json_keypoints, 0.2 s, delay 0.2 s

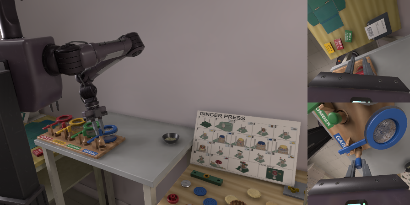R 231 -211 113, -19 -25 -95, 79 -61 0, 18. L 502 244 112, 0 0 -100, 68 -74 0, 24. Base. Camera -748 -776 636, 91 26 -33, 25 -97 -7
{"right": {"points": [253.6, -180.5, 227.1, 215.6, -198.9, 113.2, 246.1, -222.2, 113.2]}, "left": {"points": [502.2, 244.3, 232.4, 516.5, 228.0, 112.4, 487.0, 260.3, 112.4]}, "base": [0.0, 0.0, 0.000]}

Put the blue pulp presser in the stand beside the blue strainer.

{"right": {"points": [255.0, -182.3, 226.5, 221.0, -203.8, 112.6, 243.6, -221.1, 112.6]}, "left": {"points": [502.3, 244.3, 232.2, 516.6, 228.2, 112.1, 487.1, 260.5, 112.3]}, "base": [0.1, 0.0, 0.000]}
